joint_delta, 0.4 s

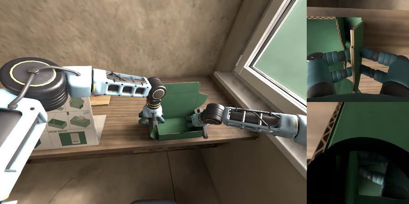R joints 85 61 -109 113 53 -56 -26, 507 -242 3, 44 2 -90, -5 100 0, 4, tips 19 -16 107, 19 4 106, -19 5 107, -19 -15 108. L joints 106 6 -118 84 109 -72 -16, 463 4 72, 0 8 -100, -8 99 8, 0, tips 19 9 107, 19 -6 105, -19 -6 105, -19 9 107. Torso joints 647. Base. Head -1 45. Camera 131 -1 551, 71 -2 -70, -2 -100 0

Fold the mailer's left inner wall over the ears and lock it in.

R482500493499454522530496t500506496i500493494m500492493r500511493 L480390523367521423483500t500498500i500502498m500503497r500499500 T499 B500500500
